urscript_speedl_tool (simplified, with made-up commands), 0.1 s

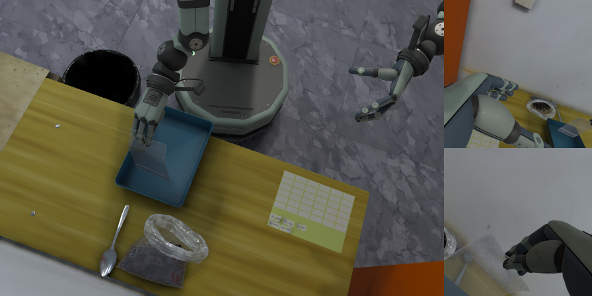R -116 820 305, -22 77 -60, -27 -64 -72, 0, tips 12 34 106, 17 43 106, 3 41 106, -10 38 103. L 327 676 368, -95 32 -4, -7 -8 99, 81, tips 13 10 103, 18 -89 104, 3 -89 105, -11 -90 102. Camera 1715, 6 94 33, 100 -7 0

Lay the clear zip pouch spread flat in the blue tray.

right: speedl(in_tool([0.014, -0.158, 0.108, 0.00, 0.00, 0.00]), a=5)
right: rq_move(255)
right: set_thumb([0.000, 0.000, 0.000])
right: set_index([0.000, 0.000, 0.000])
right: set_middle([0.000, 0.000, 0.000])
right: set_ring([0.000, 0.000, 0.000])
left: speedl(in_tool([0.001, -0.003, 0.004, 0.00, 0.00, 0.00]), a=5)
left: rq_move(0)
left: set_thumb([0.000, 0.000, 0.000])
left: set_index([0.000, 0.000, 0.000])
left: set_middle([0.000, 0.000, 0.000])
left: set_ring([0.000, 0.000, 0.000])
